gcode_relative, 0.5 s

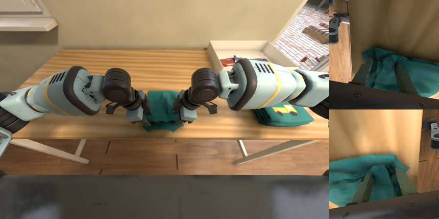R 447 -50 831, 7 28 -96, -100 1 -7, 48. L 445 70 832, 7 -28 -96, 100 1 7, 48. Base. Head 0 55. Camera 206 0 1239, 57 0 -82, 0 -100 0

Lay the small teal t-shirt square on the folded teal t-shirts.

T1 G91 G1 X0.1 Y0.8 Z-7.2
T2 G91 G1 X0.8 Y-1.0 Z-7.0 A-0.5 B0.0 C0.0 S48.2
